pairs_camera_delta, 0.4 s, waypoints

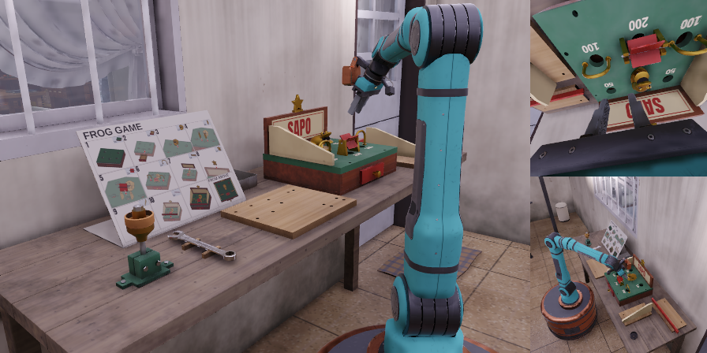R 311 -231 1551, -36 74 57, -67 22 -71, 34. Base. Camera 1224, -3 -96 -28

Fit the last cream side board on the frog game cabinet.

position x=+148 y=-17 z=+98 rotation rx=+0.4 ry=-0.2 rz=+0.2 | base forward=+0 left=+0 turn_left=+0.0
